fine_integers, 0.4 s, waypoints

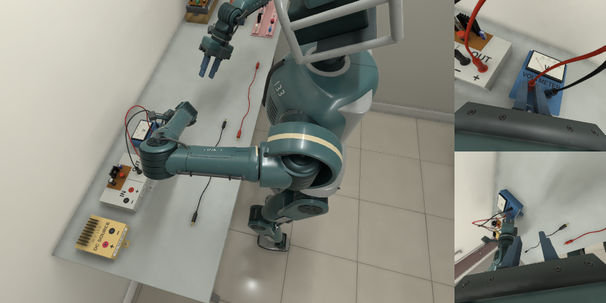R 394 -157 213, 31 52 -79, -54 -59 -60, 35. L 551 53 64, 68 11 -72, 17 -99 1, 12. Base. Camera 97 526 909, 17 -48 -86, -97 -26 -5
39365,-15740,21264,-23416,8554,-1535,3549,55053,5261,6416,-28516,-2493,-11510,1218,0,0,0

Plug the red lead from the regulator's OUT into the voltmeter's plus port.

39590,-15759,21144,-23422,8568,-1499,3549,55208,5211,6212,-28565,-2492,-11328,49,-1,-10,-2
